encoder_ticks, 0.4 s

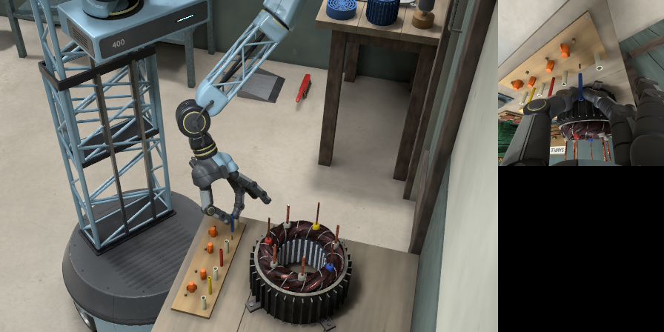R joints -45 79 -43 135 -30 -61 -24, 560 2 906, 46 5 -89, -1 100 5, 3, tips 0 -15 175, 30 101 174, 0 12 177, -30 99 175. Torso joints 759. Base. Camera 1484 -677 2140, -57 46 -68, 62 78 1
1536,2948,1558,3586,1711,1357,1774,3,0,-15,175,30,101,174,0,12,177,-30,99,175,759,0,0,2048

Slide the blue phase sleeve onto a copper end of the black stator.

1513,2824,1478,3642,1594,1397,1798,0,0,-8,173,30,98,175,0,2,173,-30,97,176,758,0,0,2048
